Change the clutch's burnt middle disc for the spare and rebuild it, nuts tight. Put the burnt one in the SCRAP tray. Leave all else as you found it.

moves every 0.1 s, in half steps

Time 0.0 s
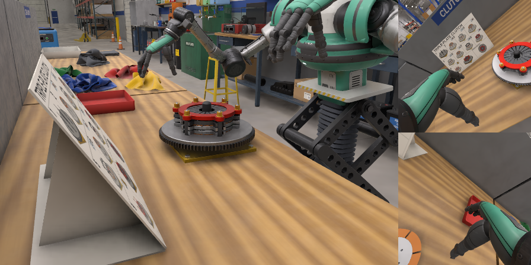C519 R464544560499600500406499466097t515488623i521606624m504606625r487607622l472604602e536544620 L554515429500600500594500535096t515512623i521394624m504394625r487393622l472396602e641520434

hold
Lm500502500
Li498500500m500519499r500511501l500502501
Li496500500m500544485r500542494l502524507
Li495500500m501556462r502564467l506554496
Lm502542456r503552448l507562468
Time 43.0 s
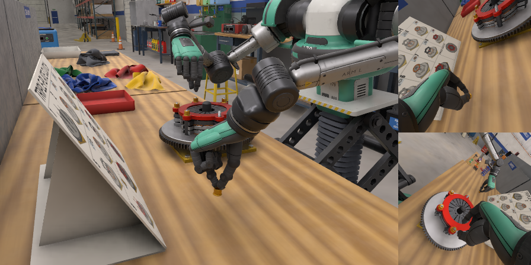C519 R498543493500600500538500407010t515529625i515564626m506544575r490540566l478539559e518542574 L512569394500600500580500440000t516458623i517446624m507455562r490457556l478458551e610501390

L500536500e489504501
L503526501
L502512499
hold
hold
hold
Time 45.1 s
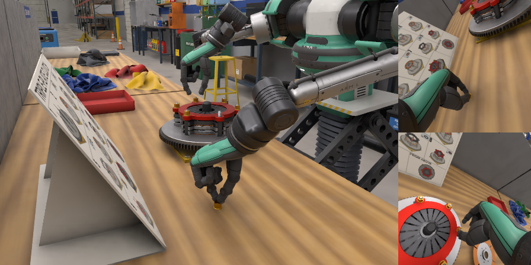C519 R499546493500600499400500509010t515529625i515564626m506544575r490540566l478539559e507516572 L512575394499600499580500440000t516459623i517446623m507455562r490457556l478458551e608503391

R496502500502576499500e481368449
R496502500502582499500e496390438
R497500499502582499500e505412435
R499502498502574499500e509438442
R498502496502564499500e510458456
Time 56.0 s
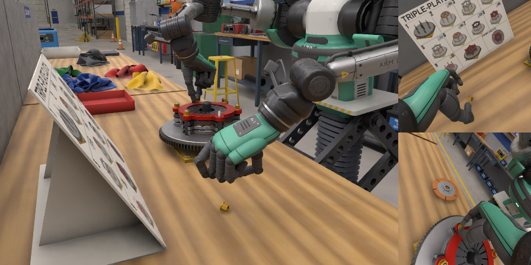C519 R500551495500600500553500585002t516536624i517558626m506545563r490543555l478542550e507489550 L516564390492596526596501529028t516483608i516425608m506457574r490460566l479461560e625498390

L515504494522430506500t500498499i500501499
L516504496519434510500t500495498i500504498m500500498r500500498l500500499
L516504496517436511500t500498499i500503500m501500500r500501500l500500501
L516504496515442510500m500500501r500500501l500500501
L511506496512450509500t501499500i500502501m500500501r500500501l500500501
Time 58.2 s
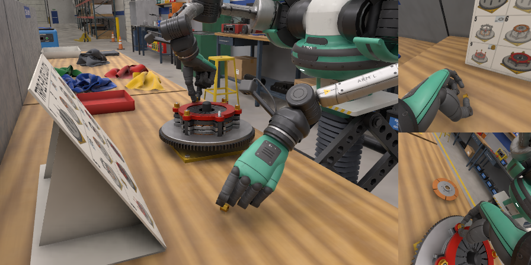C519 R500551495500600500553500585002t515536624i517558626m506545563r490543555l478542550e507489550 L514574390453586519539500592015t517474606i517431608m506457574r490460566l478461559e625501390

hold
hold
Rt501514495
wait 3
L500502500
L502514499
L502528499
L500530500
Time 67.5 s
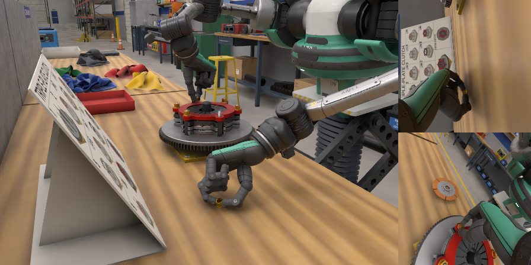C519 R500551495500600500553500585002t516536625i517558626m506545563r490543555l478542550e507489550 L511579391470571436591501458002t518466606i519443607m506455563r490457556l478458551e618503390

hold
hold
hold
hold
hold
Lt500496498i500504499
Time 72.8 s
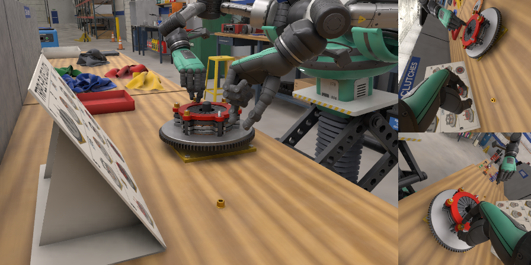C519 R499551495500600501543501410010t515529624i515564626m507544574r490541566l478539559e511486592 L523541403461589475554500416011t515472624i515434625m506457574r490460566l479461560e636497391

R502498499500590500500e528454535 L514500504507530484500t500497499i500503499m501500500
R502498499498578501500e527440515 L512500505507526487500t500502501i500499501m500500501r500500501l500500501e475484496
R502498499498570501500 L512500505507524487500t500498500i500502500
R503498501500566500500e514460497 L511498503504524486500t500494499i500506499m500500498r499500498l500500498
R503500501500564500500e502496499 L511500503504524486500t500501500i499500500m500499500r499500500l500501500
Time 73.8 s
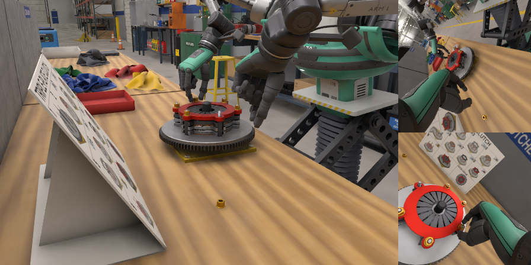C519 R499551495500600500414500449010t515529624i515563626m507544574r490540566l478539559e513474588 L530541407481598499505500400009t515471625i515436625m506457575r490460566l479461560e620491390

R502500499502604499500e481480396 L513500507499532482500
R500500500503606501500 L511500508498528483500
R502500499504608500500e489496394 L511500508498524485500
R503502501504608498500e499498398 L511500508498522488500
R503500501504608498500e504500411 L508500507499520489500
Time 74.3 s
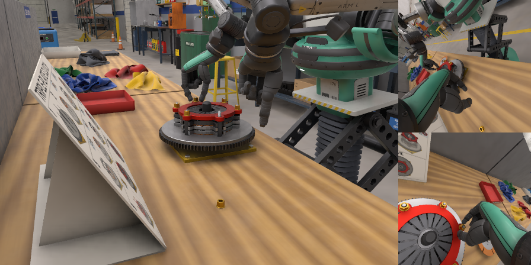C519 R499551494500600499409501542010t515529624i515563626m507544574r490540566l478539559e510472563 L534541409495600501480500402010t515471625i515436625m506457575r490460566l479461560e610489391

R503498501504608498500 L506498503497516490500
R504500500504608498500e508506432 L505500504498512492500
R503500501504592498500e509502447 L505500504498508496500
R503498501502552499500
hold
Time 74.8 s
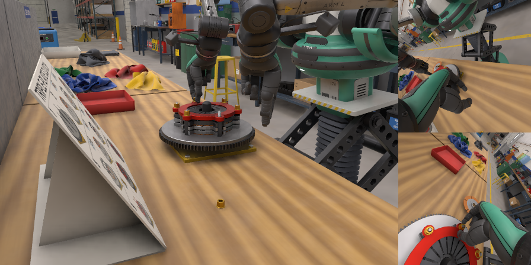C519 R499551495499600500468500595010t515529624i515563626m507544574r490540566l478539559e511473548 L536541409500600500470500404010t515471625i515436625m506457575r490460566l479461560e607488392

hold
hold
hold
hold
R503498501
hold
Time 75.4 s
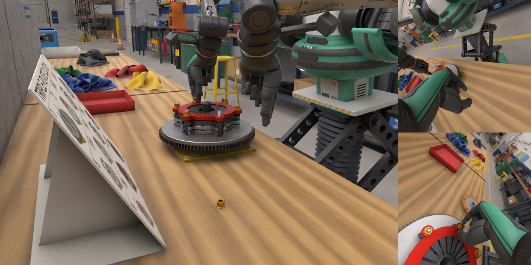C519 R500551495500600500469500595010t515529624i515563626m507544574r490540566l478539559e511473548 L536541409500600500471500404010t515471625i515436625m506457575r490460566l479461560e607488392

hold
hold
Rt500505500i501494500
R500500500500498500500i501493500
R502500499500496500500t500505500i501493500
R502500499500494500500t500505500i500498499
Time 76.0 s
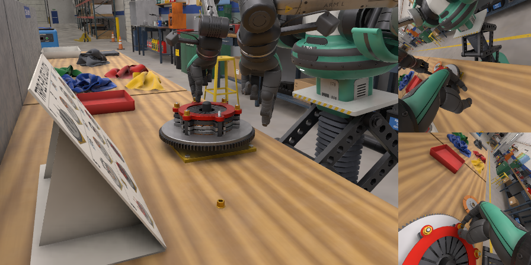C519 R500551495500600500467500594003t515534625i516560627m507544574r490540566l478539559e511473548 L535541409500600500471500404010t515471625i515436625m506457575r490460566l479461560e607488392

R502500499500486500500t499505500
R502500499500472500500t500502499i501492498
R502500499500440500500t500506498i502486497m500500498r500500499l501500499e505476522
R500498500497408499500t501511496i503481494m500500497r500500497l501500497
R500498500498394501500t501513495i504480493m500500497
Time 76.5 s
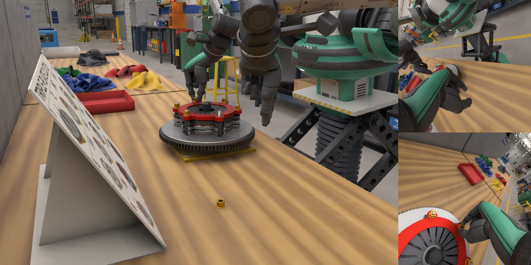C519 R500551495500600500424500565000t515536624i515559627m507544572r490540564l479539557e512469554 L535541409500600500470500404010t515471625i515436625m506457575r490460566l479461560e607488392

R500498500498392501500m500500497r500500497e502482574
R501498497498392501500m500500497r500500497l500500498
R501498497498394501500m500500497l501500498e507494595
R501498497498396501500t503513496m500500497r500500497l501501498
R501498497498400501500t504513496m500500497r500500497l500501498e513512598
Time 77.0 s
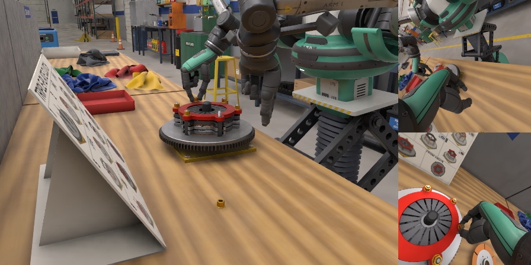C519 R499551495500600501403500475000t513536624i518558627m507544567r490540560l479540554e513467576 L535541409500600500471500404010t515471625i515436625m506457575r490460566l479461560e607488392

R501498497497406499500
R503498496497412499500t505514495i500483493m500500497r500501497l500500498e510544584
R503496496497418499500e507556574
R502498499497424499500t506514496i501483494m500501497l500501498
R502498499498428501500
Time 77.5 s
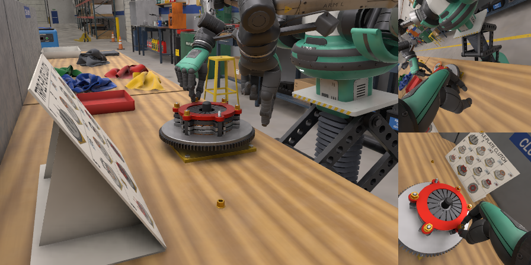C519 R499551495500600501447501415002t516535624i516557626m507544563r490541557l479541551e515477596 L535541409500600500471500404010t515471625i515436625m506457575r490460566l479461560e607488392

R502498499498428501500t504515495i503484494r499501499
R502498499498428501500
R502498499498428501500
R502498499500424500500
R502498499500420500500
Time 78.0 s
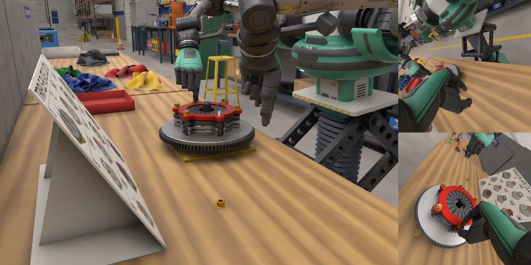C519 R499551495499600501512501401002t517534624i516557626m507545563r490542556l478541551e514484598 L535541409500600500471500404010t515471625i515436625m506457575r490460566l479461560e607488392

R502498499499412498500
R502498499499406498500e473530451
R504498498500402500500
R504498498498398501500e473518421
R503498501498396501500
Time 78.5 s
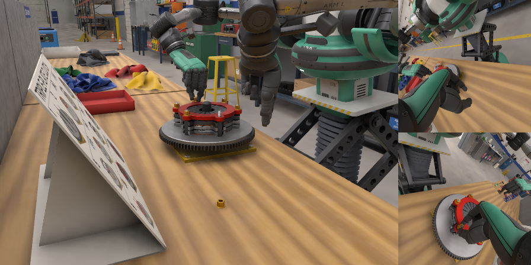C519 R499551494500600499584500446002t518535624i516557626m507545563r490542556l478541551e507492583 L535541409500600500471500404010t515471625i515436625m506457575r490460566l479461560e607488392

R503498501500394500500e482504400
R504500500500392500500t500515495r500501499
R504498500501390502500e497490403
R503500501501390502500
R503500501501392502500e508486427 L500498500
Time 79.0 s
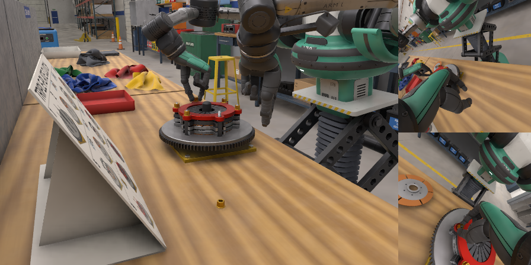C519 R500551494501600499591499542002t518534624i516557626m507545563r490543556l478541551e505493559 L535541409500600500471500404010t515471625i515436625m506457575r490460566l479461560e607488392

R501498502499392503500
R501498502500398504500e512466452
R501500502502434504500
hold
R500500500501496502500t498515495
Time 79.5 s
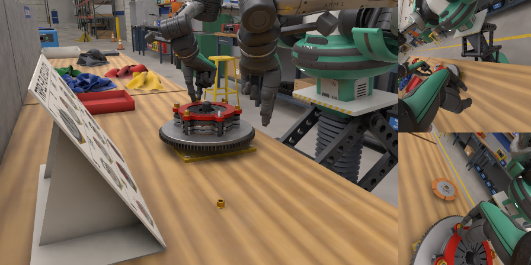C519 R500551495501600500553500585002t518534624i516557626m507545563r490543556l478541551e507488550 L535541409500600500471500404010t515471625i515436625m506457575r490460566l479461560e607488392

hold
Rt499511496i502488496
R500498500t500504499i500496499
R498498501500504500500t501500500i500501500
R498500501500514500500t501499500i500501500e501492502
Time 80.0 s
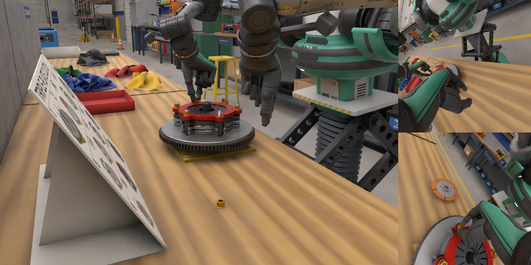C519 R500551495501600500555500584004t517533625i516559626m507545563r490543556l478541551e507488550 L535541409500600500471500404010t515471625i515436625m506457575r490460566l479461560e607488392

R498500501500528500500t501498500i500501500
R498498501501560502500t501497500i500502500
R498500501500590500500t500495500i499506499m500500502r500499501l500499501
R498500501500604500500t498497500r500497503l501498503e491508558
R498498501500608500500t498499500i499504499m500499507r500498506l501498505
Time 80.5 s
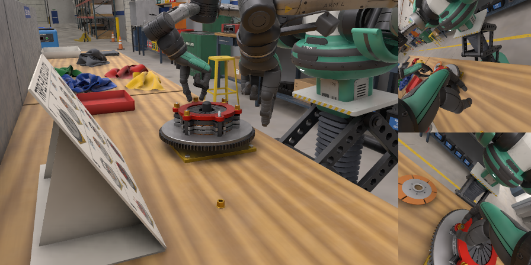C519 R500551495499600500595501530011t517529625i515565626m507545565r490540558l478540553e506489557 L535541409500600500471500404010t515471625i515436625m506457575r490460566l479461560e607488392

R499498503500608500500t498501500i499500500m500499504r500499504e498496583
R499498503499608498500i500499500m500499507r500500503
R501498502499608498500t499500500m499500505r500501504l500500502e511488594
R501500502499608498500t499500500m499500505
R498498501498606501500l500500502
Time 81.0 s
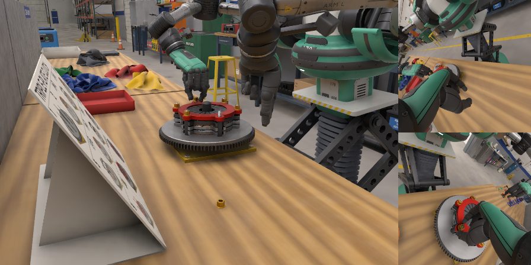C519 R500551495500600501577501437010t515530625i515564626m506543573r490541564l478539557e507487580 L535541409500600500471500404010t515471625i515436625m506457575r490460566l479461560e607488392

R498498501498606501500r500500502l500500502e530474584
R501498502500602500500m500500501
R503496501498598501500r500499501e534452550
R504498500498586501500l501500501
R504496498497574499500e531424503
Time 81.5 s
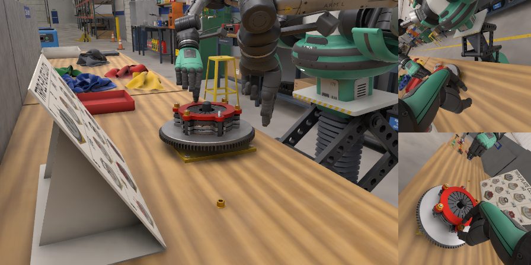C519 R500551495500600501502501400010t515530625i516564626m506543574r490540566l479539559e515477595 L535541409500600500471500404010t515471625i515436625m506457575r490460566l479461560e607488392

R501498497498566501500e534398470
R500500500500558500500
R503498501502554499500e525434463
R504500503502554499500e508480486
R501502502502564499500e488520502
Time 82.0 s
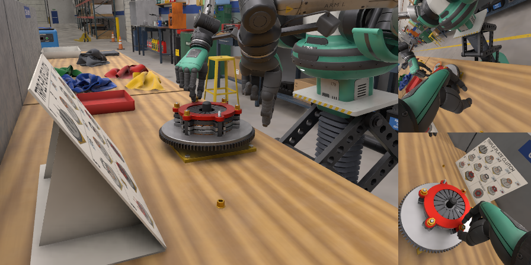C519 R500551495501600501451501413010t515530625i516564626m506543574r490540566l479539560e521459588 L536541409500600500471500404010t515471625i515436625m506457575r490460566l479461560e607488392

R500500500500578500500e471546502
R497498499501592502500e460556486
R497498499501598502500
R502500499500602500500
R504500498502604499500e485486399
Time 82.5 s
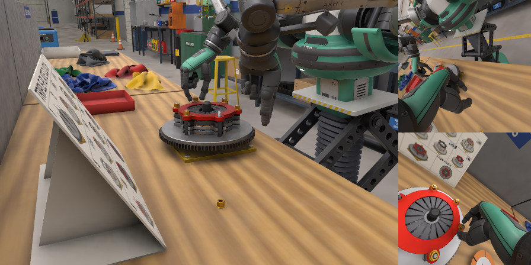C519 R500551495500600499402500481010t515530625i516564626m506543574r490540566l479539560e514467580 L535541409500600500471500404010t515471625i515436625m506457575r490460566l479461560e607488392

R502500499502606499500
R502500499504608500500e493500396
R502502499504608498500
R504500498504608498500e503510414
R503502501504608498500e505512426
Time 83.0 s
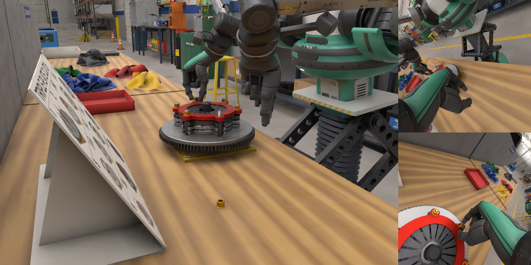C519 R499551495499600499429500571010t515530625i516564626m506543574r490540566l479539560e513468556 L535541409500600500470500404010t515471625i515436625m506457575r490460566l479461560e607488392

R503500501502608499500
R504500503501582497500
R504500503501538497500
hold
hold
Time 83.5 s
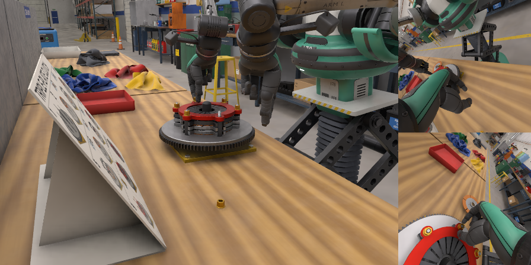C519 R500551495500600500469500595010t515530625i516564626m506543574r490540566l479539560e512472548 L535541409500600500471500404010t515471625i515436625m506457575r490460566l479461560e607488392

Rt500501500i500499500
Rt500506500i500494500
R499500498500498500500
R500498500500496500500t500506500i501494500
R502498499500494500500t500505500i500499500
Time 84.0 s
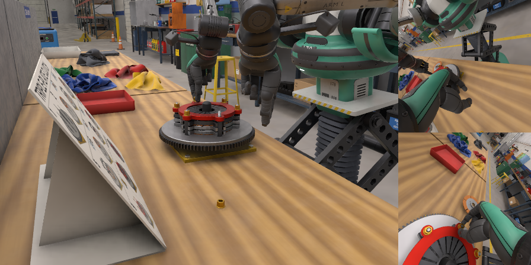C519 R500551495500600500467500594003t515535625i516560626m506543574r490540566l479539560e512471548 L535541409500600500471500404010t515471625i515436625m506457575r490460566l479461560e607488392

R502500499500486500500t500503499i501495499e504490500
R502500499500472500500t500508497i501490497m500500498r500500499l500500499
R501500502500440500500t501512495i503484494m500500497r500500497l500500497
R501498502498408501500t501513495i503483494m500500497
R500498500498394501500m500500497r500500497l501500497e504472562
